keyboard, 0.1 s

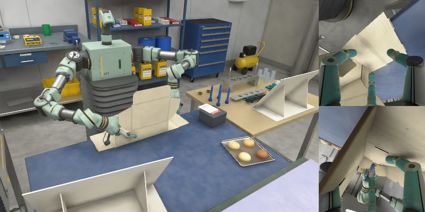R -116 717 1057, 77 51 39, -43 -4 90, 78, tips 0 -48 147, 39 22 146, -41 24 147. L 96 711 1247, -2 98 -20, 93 9 36, 81, tips 0 48 147, 41 -25 146, -42 -25 147. Base. Camera 764, 2 47 88, 100 -4 0

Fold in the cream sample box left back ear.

R> z29 L> d4 f1 w10 k5 e5 l2
